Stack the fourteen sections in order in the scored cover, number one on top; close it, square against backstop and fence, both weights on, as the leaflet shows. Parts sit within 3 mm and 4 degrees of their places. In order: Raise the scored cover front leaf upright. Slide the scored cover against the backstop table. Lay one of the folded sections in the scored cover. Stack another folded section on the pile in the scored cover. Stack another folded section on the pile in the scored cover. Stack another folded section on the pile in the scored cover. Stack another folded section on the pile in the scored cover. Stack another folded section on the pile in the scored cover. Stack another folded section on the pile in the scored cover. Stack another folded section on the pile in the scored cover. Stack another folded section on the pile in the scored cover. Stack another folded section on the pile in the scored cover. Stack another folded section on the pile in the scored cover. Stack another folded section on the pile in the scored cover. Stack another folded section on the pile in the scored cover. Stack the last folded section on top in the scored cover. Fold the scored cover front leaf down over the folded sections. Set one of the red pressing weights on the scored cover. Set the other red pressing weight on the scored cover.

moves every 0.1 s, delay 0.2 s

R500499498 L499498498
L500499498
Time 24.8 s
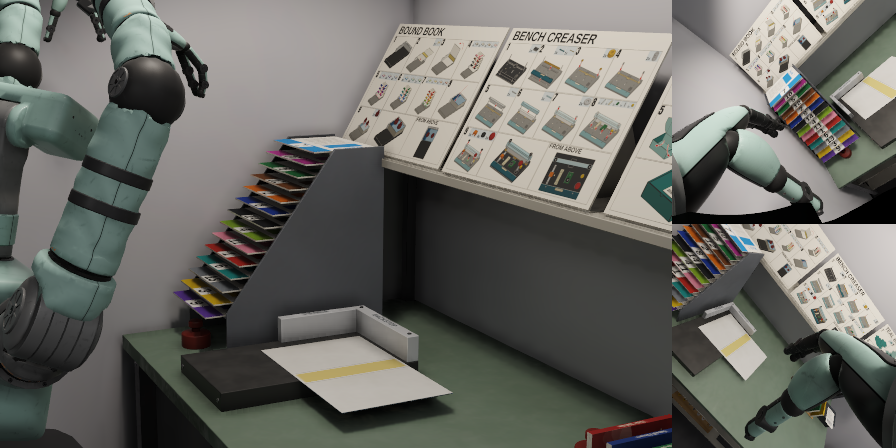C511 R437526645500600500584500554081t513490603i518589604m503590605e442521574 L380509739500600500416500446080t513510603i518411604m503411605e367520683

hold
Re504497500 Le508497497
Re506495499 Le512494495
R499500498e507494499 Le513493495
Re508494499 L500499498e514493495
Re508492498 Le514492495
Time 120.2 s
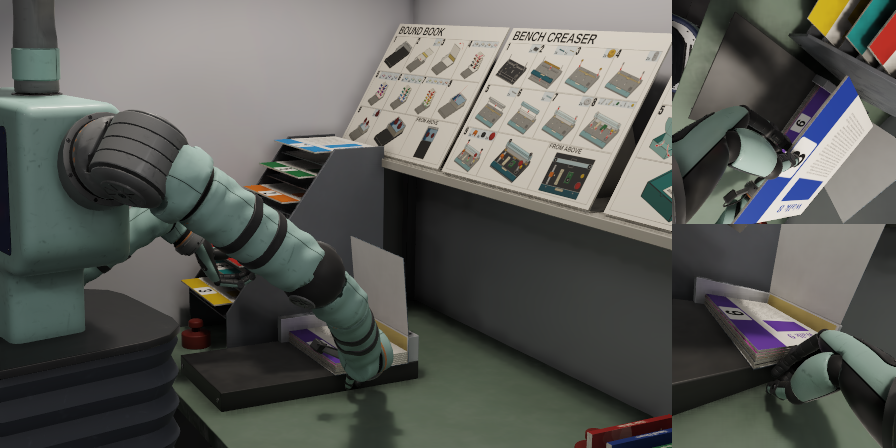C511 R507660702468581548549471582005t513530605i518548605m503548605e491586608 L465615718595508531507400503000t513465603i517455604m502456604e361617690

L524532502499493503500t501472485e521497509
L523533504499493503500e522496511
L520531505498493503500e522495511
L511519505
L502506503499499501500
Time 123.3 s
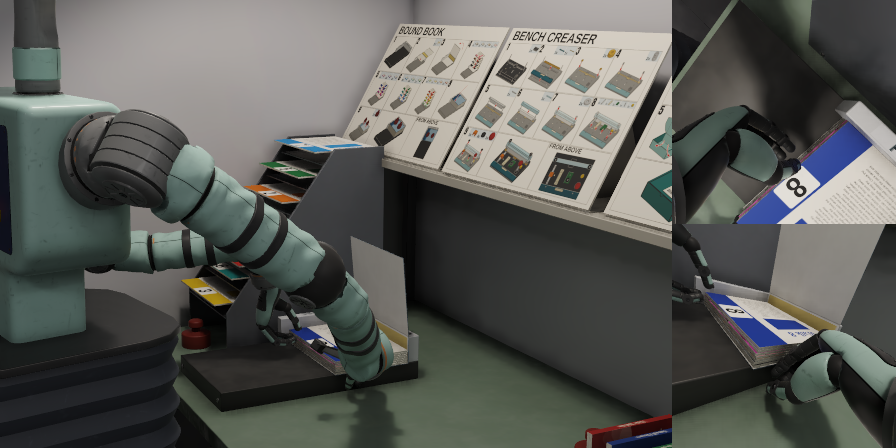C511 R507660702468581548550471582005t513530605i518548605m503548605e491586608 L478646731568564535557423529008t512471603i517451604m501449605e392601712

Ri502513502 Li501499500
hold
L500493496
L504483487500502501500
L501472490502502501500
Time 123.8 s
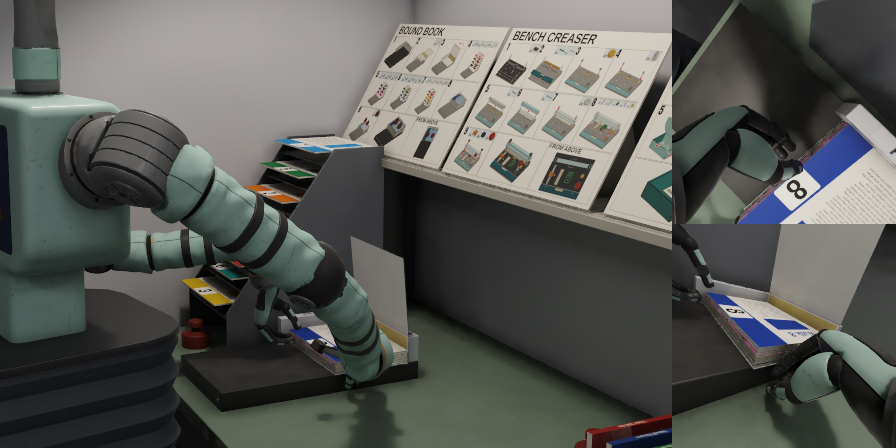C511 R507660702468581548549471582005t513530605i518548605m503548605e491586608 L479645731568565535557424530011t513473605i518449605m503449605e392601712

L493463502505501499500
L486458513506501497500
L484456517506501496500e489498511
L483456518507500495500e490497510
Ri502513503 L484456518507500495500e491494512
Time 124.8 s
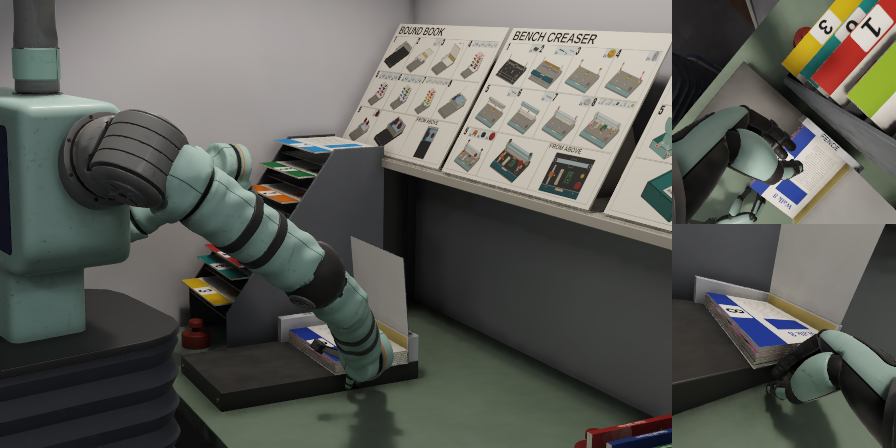C511 R507660702468581548549471582005t513530605i518548605m503548605e491586608 L468603740575549544550414511012t513473605i518449605m503449605e385595723

L494465532499500499500e504478518
L497468536497499500500e507476517
L500469540496499500500
L502471541495500501500
L502472542494500501500
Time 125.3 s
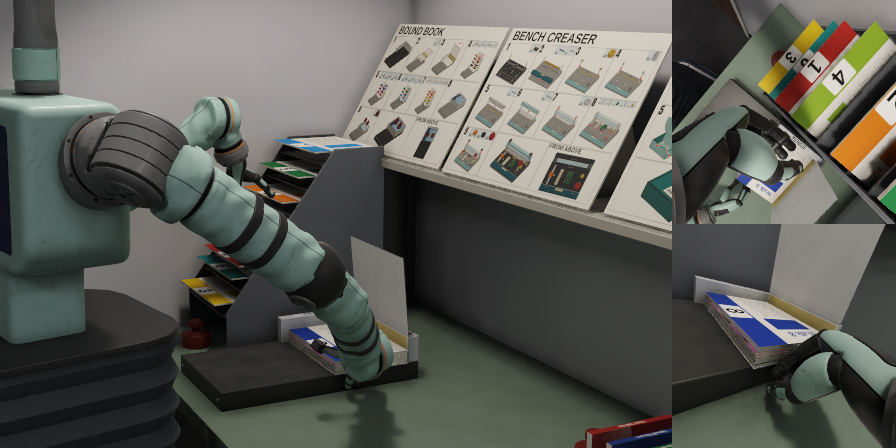C511 R507660702468581548549471582005t513530605i518548605m503548605e491586608 L466583757576548544548413512012t513473605i518449605m503449605e388582733

L502473542494499501500
L502474540495499501500
L502478537496499501500
L502483534497499500500
L502489530498500500500
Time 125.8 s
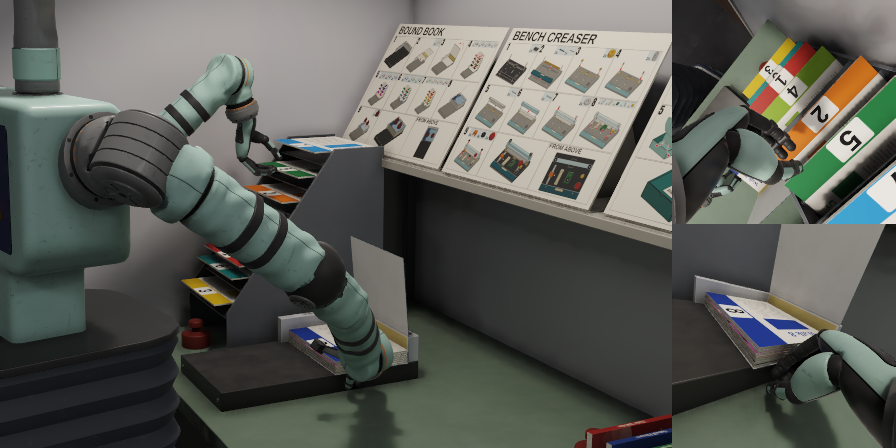C511 R507660702468581548549471582005t513530605i518548605m503548605e491586608 L468569780575555538550416522012t513473605i518449605m503449605e397564738

L503494525
L502498518
L499500508501499500500
L498500502
hold
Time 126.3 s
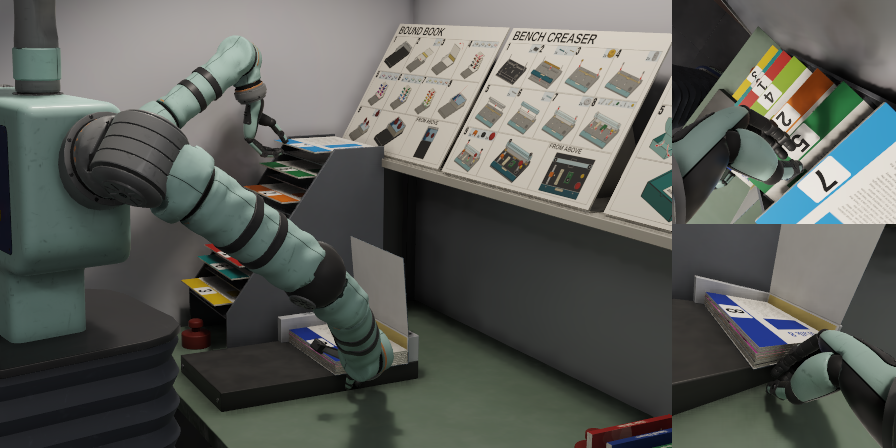C511 R507660702468581548549471582005t513530605i518548605m503548605e491586608 L470565792574556536551417524012t513473605i518449605m503449605e402554739

hold
hold
Ri501513502
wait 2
L510499505
Ri502513503 L521499510
L519499509
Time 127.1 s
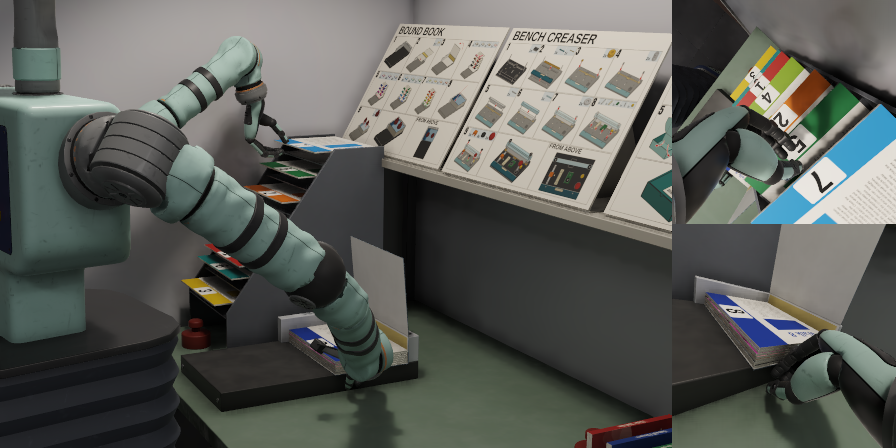C511 R507660702468581548549471582005t513530605i517548605m503548605e491586608 L471565793574556537551417524012t513473605i518449605m503449605e404551738

L511499506t500497500i500502500m501503500
L503498504501500498500t500494500i500504500m501505500
L498498502501500497500i500504500m500506500
L497499501502499496500t500495500i500505500m500506500
Ri502513502 L497499500503499495500t500499500i500505500m500501499
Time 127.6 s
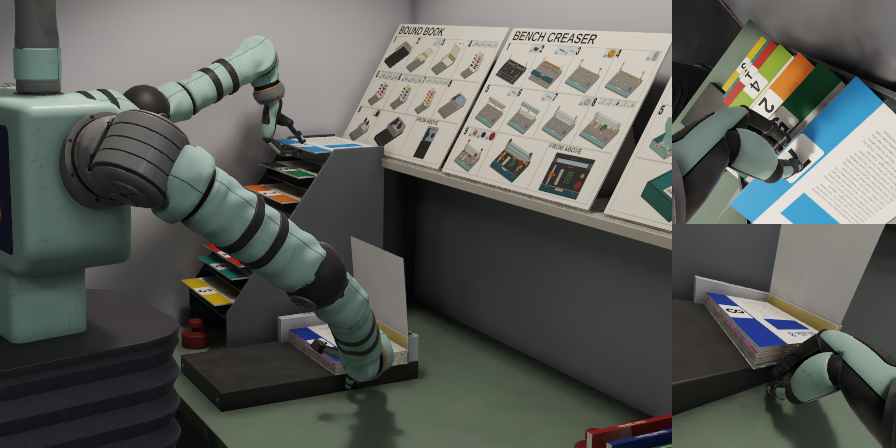C511 R507660702467581548549471582005t513530605i518548606m503548605e491586608 L479565797575556537550417524007t513471605i518450605m504451606e410542735

L498499500503500494500t501488495i499506497m500504497
L497500500503501493500t503476489i499513493m500507495
L488500496504500489500t504469483i498518490m501511495
L478501491506500485500m501511494
L470501488508501484500t504473485e459553501
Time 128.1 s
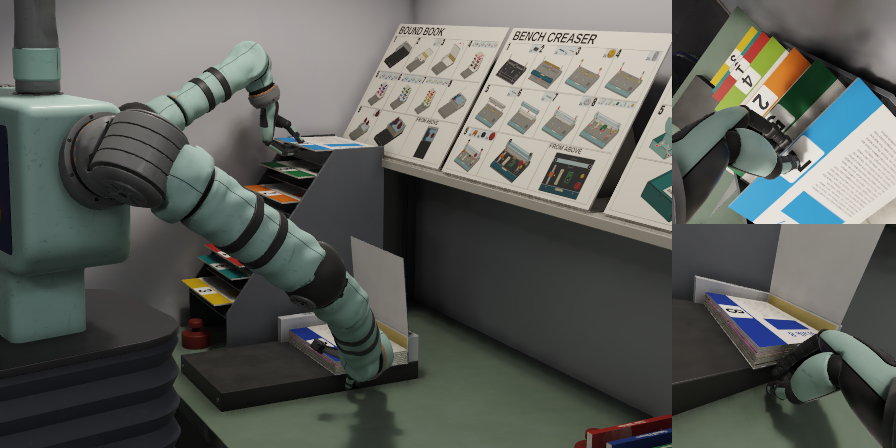C511 R507660702468581548549471582005t513530605i518548605m503548605e491586608 L479565797579546540542411520000t513466604i518454605m503454605e405551737

L466501486508501483500
L462501484507500483500
L459500481507500484500
L459499479506501486500e457536483
L461499477505502489500e462530482
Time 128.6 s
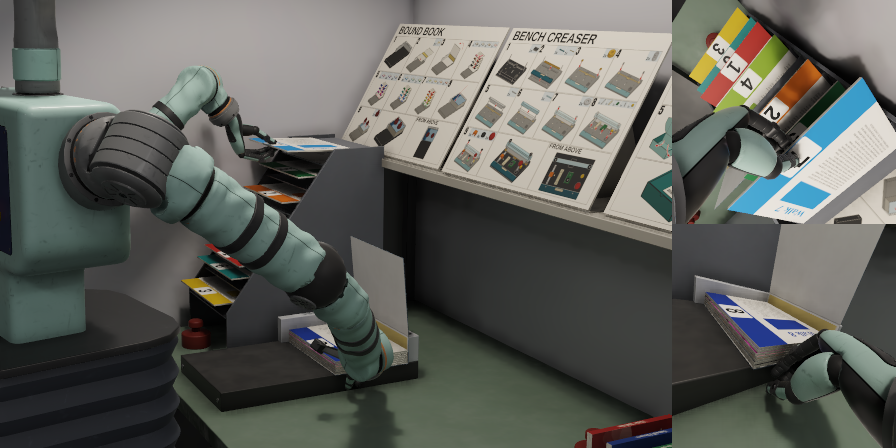C511 R507660702468581548549471582005t513530605i518548605m503548605e492586608 L464565790588515544513401506000t513466604i519456604m503455604e381578737

L472498468503507494500t504472484m501509496e469519486
L486496457501514498500e477510492
L499496451499517500500e487503497
L509497450499518502500e496499501
L516496451499516502500e505496504
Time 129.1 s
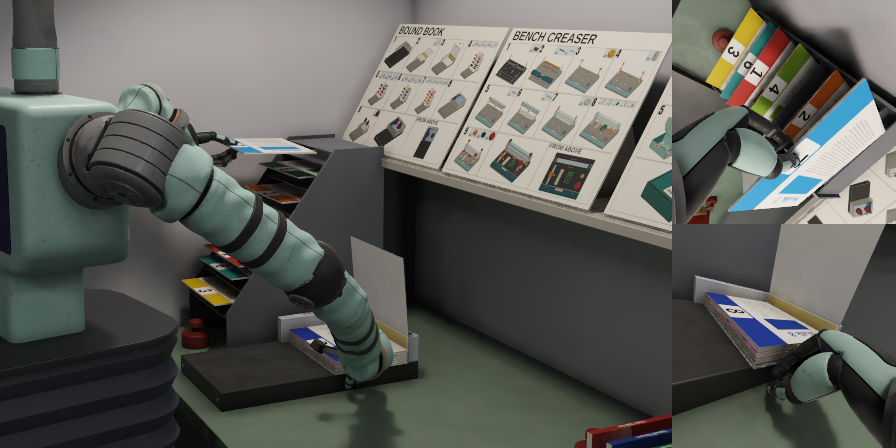C511 R507660702468581548550471582005t513530605i518548605m503548605e491586608 L447564769595497532497400498000t513466604i519456604m505456604e360592730

L521496453499513502500e513495504
L526497454499508503500e522494505
L528501457499503504500e528495504
L524518465499498503500
L518534473500495501500
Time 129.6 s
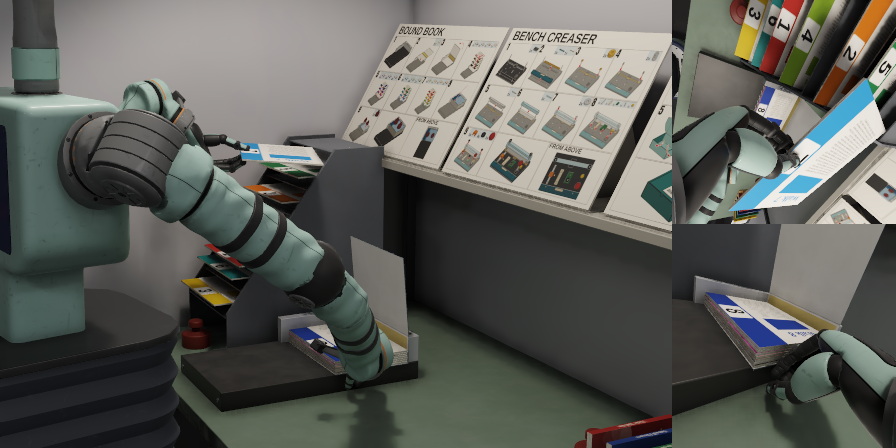C511 R507660702468581548550471582005t513530605i518548605m503548605e491586608 L459563742599502512502400500000t513466604i519456604m505456604e368589732

L514541477500493500500e509530470
L513543479499493501500e507530466
L512544481499493501500e504526467
L512544483500493501500e501521470
L510545486500493501500e499518474
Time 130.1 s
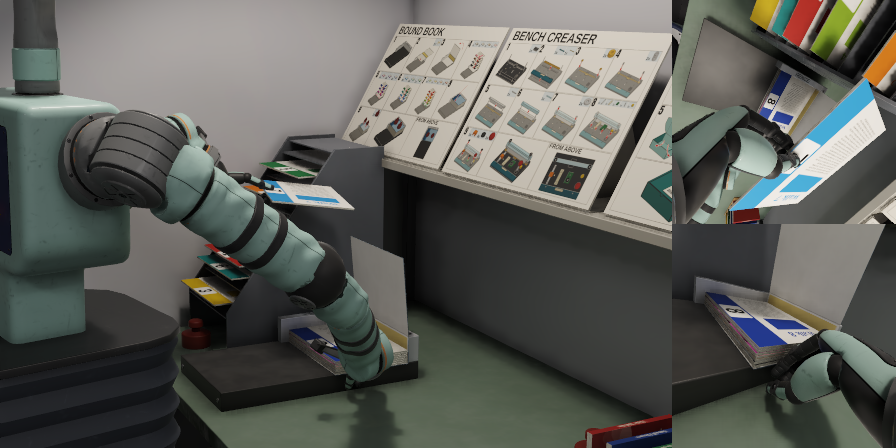C511 R507660702468581548549471582005t513530605i518548605m503548605e491586608 L469581728598505521505400501000t513466604i519456604m505456604e373601720

L509545489499494502500e498514476
L508546491499494502500e498511479
L507546493499494502500e498509482
L505546496499494503500e499508485
L504547498499494503500t504471483i498515492m499508496e500506487
